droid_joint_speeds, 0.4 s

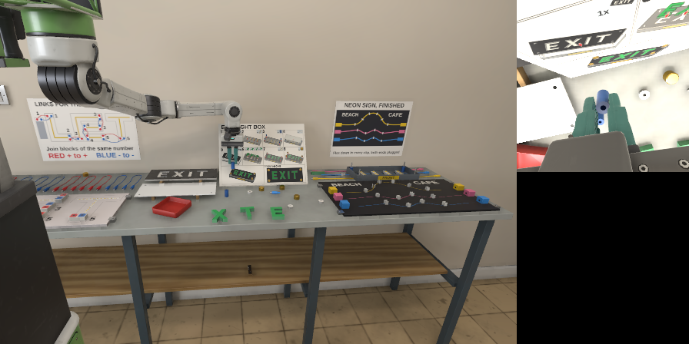R joints 8 71 82 68 -69 -90 -71, 733 -409 130, 0 0 -100, -7 -100 0, 16. Torso joints 548. Base. Camera -460 -389 537, 93 -11 -36, -11 -99 2

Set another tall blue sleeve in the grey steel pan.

[0.00, 0.00, 0.00, 0.00, 0.00, 0.00, 0.00, 1.00, 0.000, 0.000, -0.102, 0.000]
